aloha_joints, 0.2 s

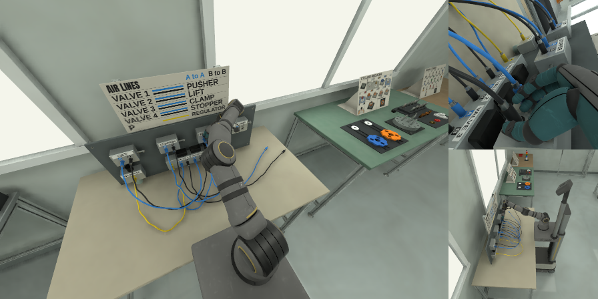R joints -13 63 -67 62 96 100 -134, 596 -47 223, 29 5 -96, 2 100 5, 23, tips 13 21 104, 20 56 105, 5 56 105. Torso joints 585. Base. Camera 14 127 758, 64 -28 -72, -40 -92 0
[-0.225, 1.105, -1.165, 1.075, 1.675, 1.740, -2.334, 0.29, 0.013, 0.021, 0.104, 0.020, 0.056, 0.105, 0.005, 0.056, 0.105, 0.585, 0.000, 0.000, 0.000]

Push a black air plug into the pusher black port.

[-0.241, 1.097, -1.172, 1.112, 1.671, 1.736, -2.373, 0.27, 0.013, 0.022, 0.104, 0.021, 0.057, 0.105, 0.005, 0.056, 0.106, 0.585, 0.000, 0.000, 0.000]
